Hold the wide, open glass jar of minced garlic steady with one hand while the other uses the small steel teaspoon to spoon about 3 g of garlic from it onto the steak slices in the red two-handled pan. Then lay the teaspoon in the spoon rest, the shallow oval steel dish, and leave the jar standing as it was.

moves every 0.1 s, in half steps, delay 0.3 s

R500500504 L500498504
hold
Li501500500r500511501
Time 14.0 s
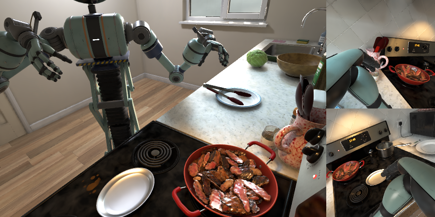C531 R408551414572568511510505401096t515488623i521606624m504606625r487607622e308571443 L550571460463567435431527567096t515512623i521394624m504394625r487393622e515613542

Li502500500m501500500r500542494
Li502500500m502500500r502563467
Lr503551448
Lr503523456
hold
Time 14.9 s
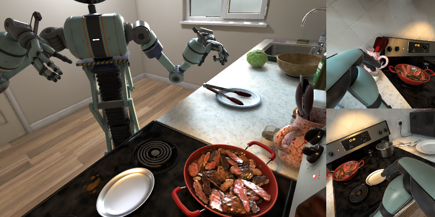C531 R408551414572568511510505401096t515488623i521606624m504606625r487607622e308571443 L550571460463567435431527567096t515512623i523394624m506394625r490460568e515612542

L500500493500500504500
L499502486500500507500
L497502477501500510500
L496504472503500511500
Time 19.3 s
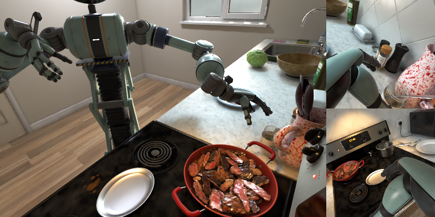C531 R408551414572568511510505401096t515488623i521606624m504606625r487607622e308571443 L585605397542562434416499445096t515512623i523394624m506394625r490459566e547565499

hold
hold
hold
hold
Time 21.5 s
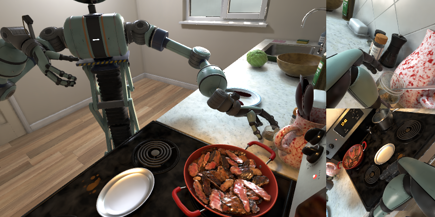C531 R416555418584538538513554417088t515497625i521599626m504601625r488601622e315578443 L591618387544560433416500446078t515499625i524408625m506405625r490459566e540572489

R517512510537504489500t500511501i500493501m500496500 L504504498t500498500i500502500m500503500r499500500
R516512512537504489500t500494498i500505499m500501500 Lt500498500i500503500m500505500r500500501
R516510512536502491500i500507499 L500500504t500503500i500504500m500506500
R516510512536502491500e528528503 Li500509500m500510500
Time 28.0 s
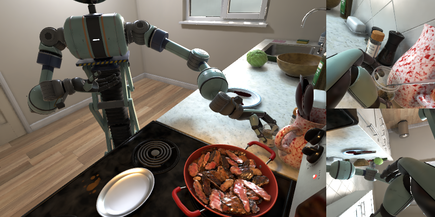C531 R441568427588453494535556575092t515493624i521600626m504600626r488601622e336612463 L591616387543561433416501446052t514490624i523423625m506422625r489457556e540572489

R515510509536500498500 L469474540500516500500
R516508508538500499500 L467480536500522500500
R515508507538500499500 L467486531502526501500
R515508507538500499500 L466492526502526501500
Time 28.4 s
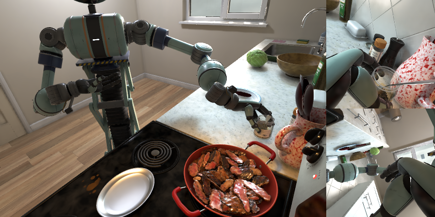C531 R444570428588455484535537586092t515493624i521600626m504600626r488601622e338615467 L586611393538561430412500452052t514490624i523423625m506422625r489457556e546566499

R515508507538500499500e525512513 L466496522500528500500
R515506507538500499500 L464498521501530498500
R515508507538500499500 L466498522501530498500
R516508505538498499500 L466496522500530500500
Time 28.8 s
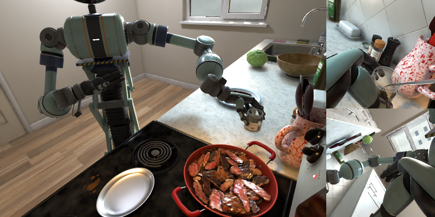C531 R448573428588463470535507594092t515493624i521600626m504600626r488601622e341618471 L577609399522561424404500472052t514490624i523423625m506422625r489457556e551560510

R516506505538498499500e503494490 L464496521500530500500
R517506503538500499500e498494487 L465496519501530498500
R515508502537500501500e508498495 L465498519503528499500
R514510504537498501500e515504502 L465500519502528501500
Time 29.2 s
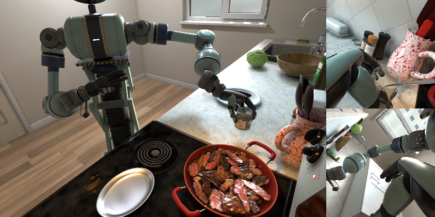C531 R451575428588472462533480592092t515493624i521600626m504600626r488601622e342619473 L569609402506562421400501494052t514490624i523423625m506422625r489457556e553554519

R516506505538498499500e518502501 L467496520500530500500t503469495
R517508503538498499500 L466498522500530500500
R515506502537498501500 L467498520501530498500
R515508502537498501500 L465498519501530498500
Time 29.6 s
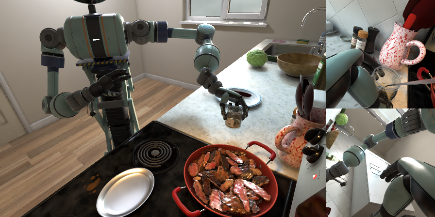C531 R455577428589484456533455583092t515493624i521600626m504600626r488601622e342620475 L561609405489563423401501516052t514490624i523423625m506422625r489457556e553548525

R516506500538500499500 L465498519500530500500
R517506499538500499500 L466500522502528501500
R516506500537498501500 L466500522503528499500
R514508499537498501500 L466498522501530498500
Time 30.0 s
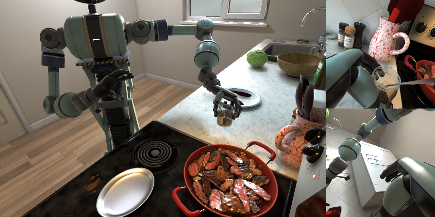C531 R458579427589496455532436570092t515493624i521600626m504600626r488601622e343620475 L554609408475563427406502534052t514490624i523423625m506422625r489457556e553543529

R515508498537498501500 L466500522500530500500
R517508499537498501500 L466502522500530500500
R517508499537498501500 L465502523501530498500
R515508498538498502500 L466502526501528498500
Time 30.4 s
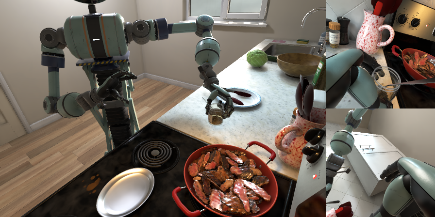C531 R461582427590509457532419549092t515493624i521600626m504600626r488601622e343620474 L546609412460564435416502554052t514490624i523423625m506422625r489457556e553540532

R516506496537500501500 L466504526502528501500
R516506496537500501500 L463504527502530501500
R518508497537498501500 L464502529500530500500
R515506495534498502500 L468504530501528498500
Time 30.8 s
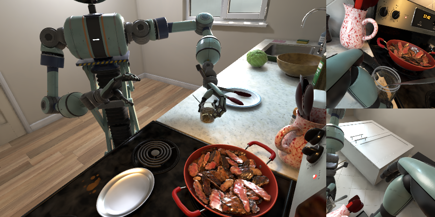C531 R466585425590523463532408522092t515493624i521600626m504600626r488601622e343617469 L537609416445565448431501573052t514490624i523423625m506422625r489457556e553538534

R514506497531500502500 L471502529501526498500
R514506497531500502500 L468504530500526500500
R516508496534500502500 L466498529500528500500e501498475
R518508494537500501500 L465500530500530500500e502504473
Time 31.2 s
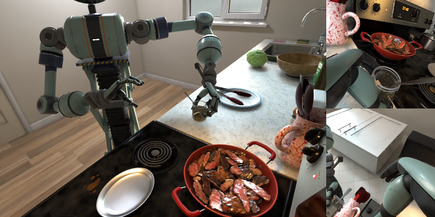C531 R469587424590531471533406500092t515493624i521600626m504600626r488601622e342613463 L531609418437566459446500584052t514490624i523423625m506422625r489457556e553536532

R518508494538498502500 L465502530500530500500e502512473
R518510494537500504500 L465498528500530500500e502522480
R519510492537500504500 L464498529502530501500t504469494e502528480
R519508492537500504500 L467500527500528500500e503542483
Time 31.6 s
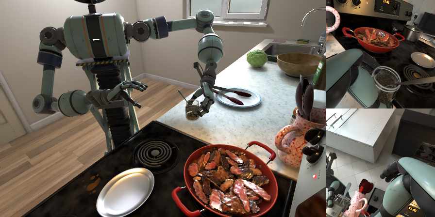C531 R473590423590540482535410472092t515493624i521600626m504600626r488601622e343609457 L522609422429566475467500594052t514490624i523423625m506422625r489457556e553535530

R518508494537500504500 L474506524500528500500
R518508494536500506500 L483512520500526500500
R520512494536502506500e518466462 L490526520500522500500
R520512491536502506500 L496526514498520499500
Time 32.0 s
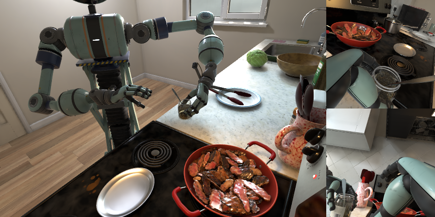C531 R477593421588546495537423448092t515493624i521600626m504600626r488601622e346603451 L515609424425566491488500599052t516490624i523423625m506422625r489457556e553539527

R519512492536502506500 L498526511500518500500
R519508492536502506500 L499520506500514500500
R518510494538502507500 L498514508499510502500t501469494
R518510494537502508500 L500506507
